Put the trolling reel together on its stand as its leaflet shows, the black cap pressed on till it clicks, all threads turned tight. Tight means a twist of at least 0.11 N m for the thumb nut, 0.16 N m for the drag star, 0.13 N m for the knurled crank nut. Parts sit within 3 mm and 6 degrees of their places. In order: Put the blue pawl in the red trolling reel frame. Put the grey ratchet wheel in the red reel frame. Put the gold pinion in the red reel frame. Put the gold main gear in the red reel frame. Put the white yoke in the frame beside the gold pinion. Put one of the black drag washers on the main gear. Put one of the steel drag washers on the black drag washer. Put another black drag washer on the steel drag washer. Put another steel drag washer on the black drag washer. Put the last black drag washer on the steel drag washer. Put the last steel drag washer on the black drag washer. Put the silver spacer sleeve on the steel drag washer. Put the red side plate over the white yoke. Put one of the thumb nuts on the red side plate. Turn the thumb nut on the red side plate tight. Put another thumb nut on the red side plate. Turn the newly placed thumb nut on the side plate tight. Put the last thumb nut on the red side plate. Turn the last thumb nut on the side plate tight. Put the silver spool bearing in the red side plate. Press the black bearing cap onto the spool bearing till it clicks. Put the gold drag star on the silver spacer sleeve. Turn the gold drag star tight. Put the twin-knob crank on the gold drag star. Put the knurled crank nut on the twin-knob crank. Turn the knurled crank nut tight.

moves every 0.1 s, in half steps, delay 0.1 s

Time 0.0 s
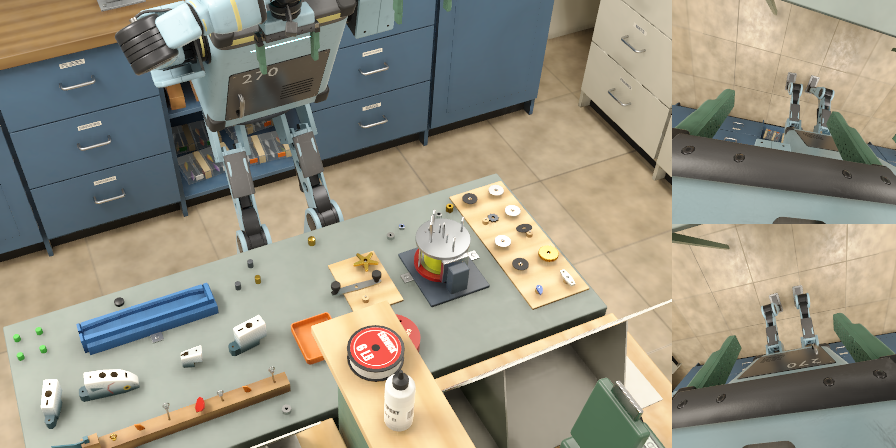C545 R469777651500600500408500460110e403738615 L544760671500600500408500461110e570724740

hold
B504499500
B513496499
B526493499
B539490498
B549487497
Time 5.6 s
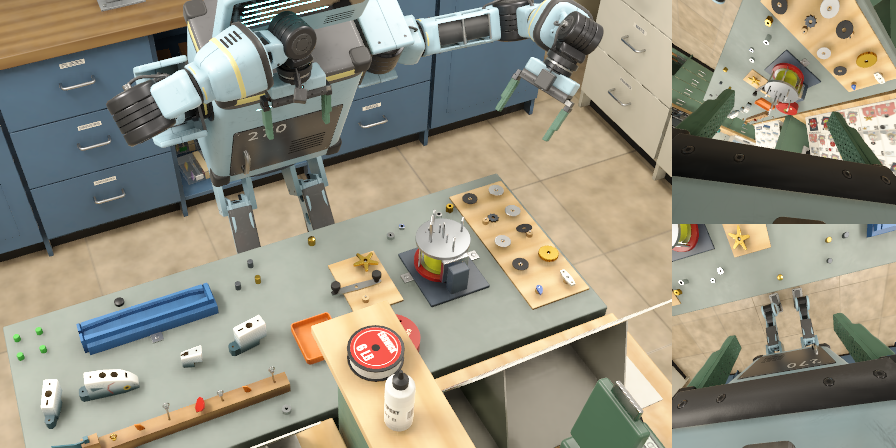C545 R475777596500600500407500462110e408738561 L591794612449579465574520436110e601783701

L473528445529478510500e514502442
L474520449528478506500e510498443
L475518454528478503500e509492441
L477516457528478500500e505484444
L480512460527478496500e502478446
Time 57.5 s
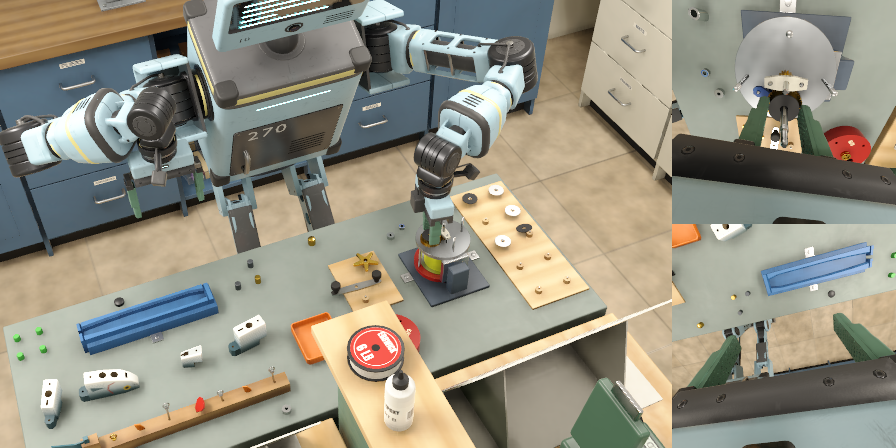C545 R415785550500600500407500463110e349765570 L541829568501600500519500402035e587767631

hold
hold
L500500500500500500510
L500500500500500500506
hold
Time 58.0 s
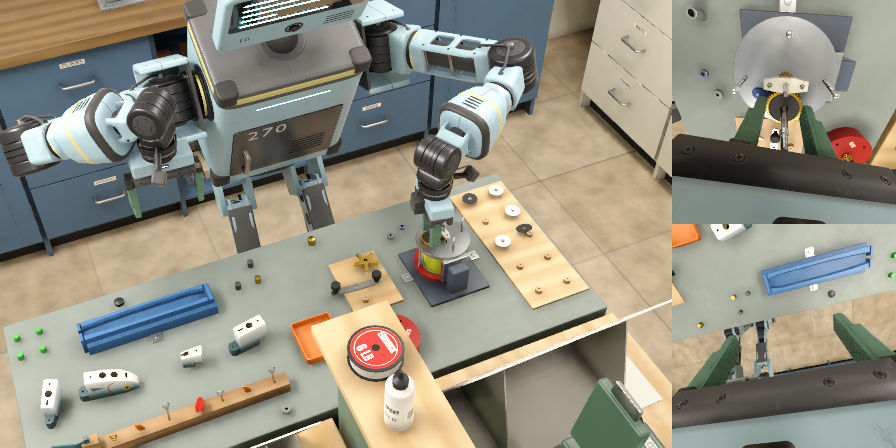C545 R415785550500600500407500463110e349765570 L541829568501600500519500402041e587767631

hold
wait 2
L501476502500502500500e497484503
L507452502500506500500e499470511
L525440511500508500500e508472525
L546442522500512500505
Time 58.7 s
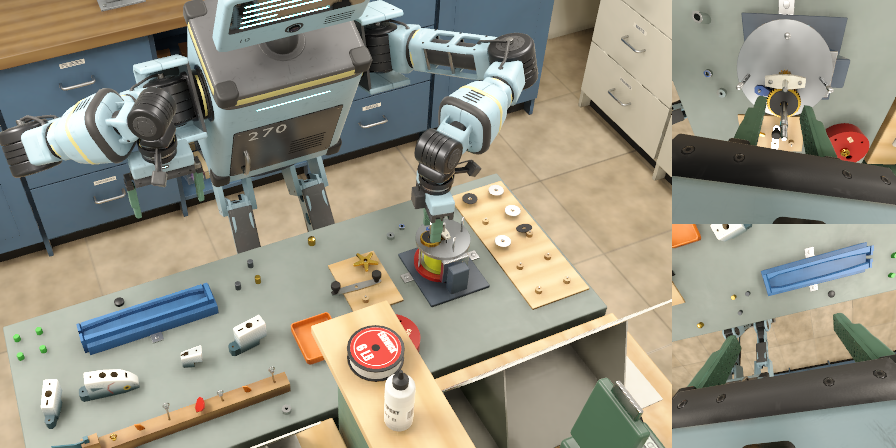C545 R415785550500600500407500463110e349765570 L542824568501600500517500401041e587764632

L567470528500514500500
L582500534502514499500
L585526537502514499500
L580538535500514500500
L576548533500512500500
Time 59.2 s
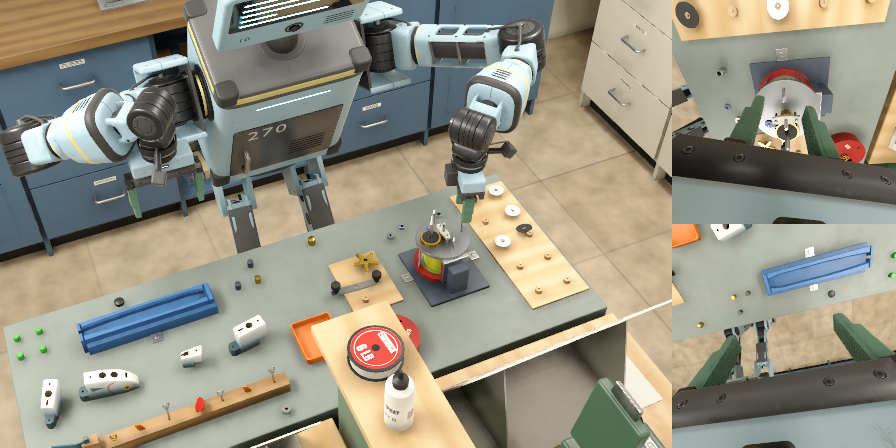C545 R415785550500600500407500463110e349765570 L563820576501600500503500400046e597767649

L572554531502512499500e520526546
L567562528502514499500e516524541
L559568524500514500500
L544572518500512500500
L529570513500510500500
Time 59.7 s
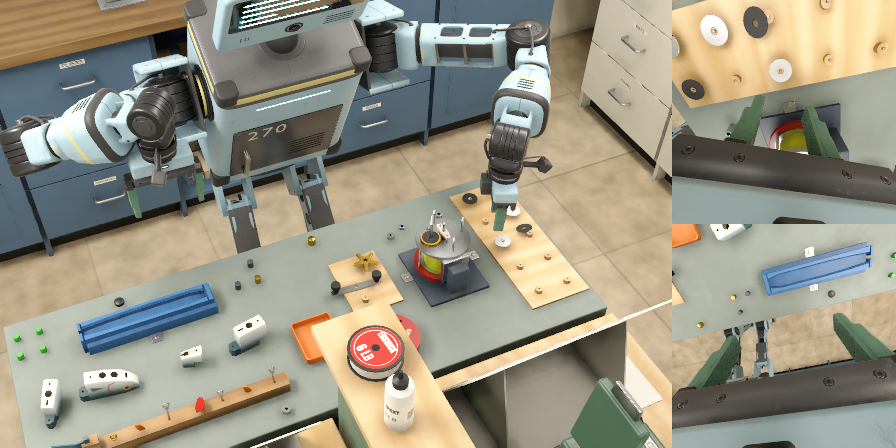C545 R415785550500600500407500463110e349765570 L581836584501600501490501400046e601776659

L515556506500508500500
L507540502499506498500
L501520502
L498506501
hold
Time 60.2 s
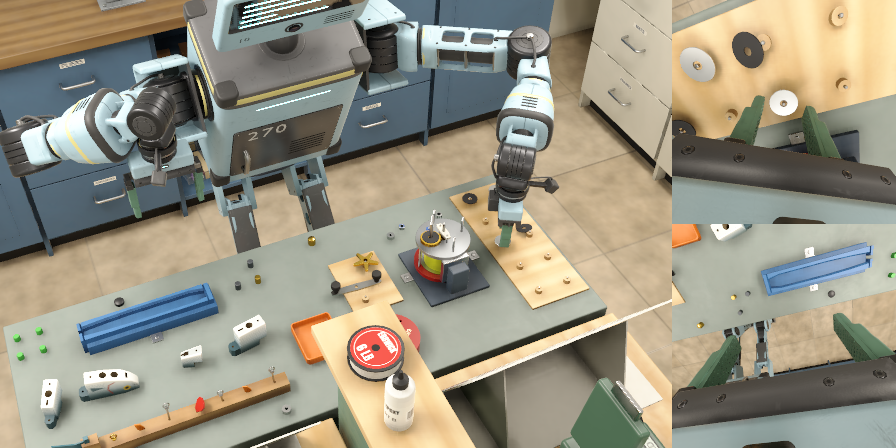C545 R415785550500600500407500463110e349765570 L584848585501600500485500401046e602780660

hold
L500508500
L500516500
L500518500503500500500
L499516498
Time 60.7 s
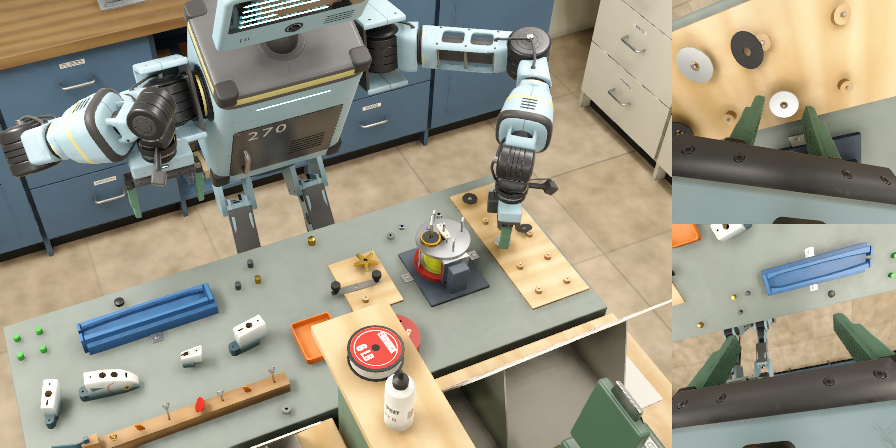C545 R415785550500600500407500463110e349765570 L584850585501600500485501401046e602781659

hold
L502502499
L503500500499500498460
L500500500500500500460
L500500500500500500460
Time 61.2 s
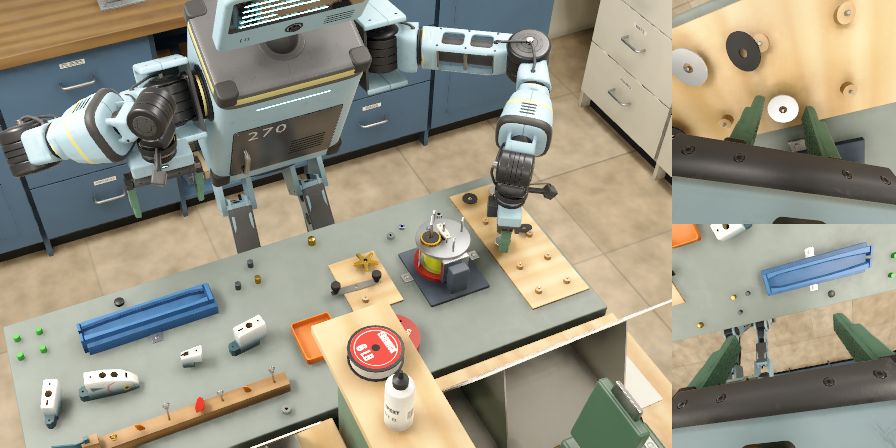C545 R415785550500600500407500463110e349765570 L584852585502600501485501401037e602781659

L500500500500500500490
L500500500500500500490
L500500500500500500490
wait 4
L499472498500498500500
L495442497500494500500e498472501
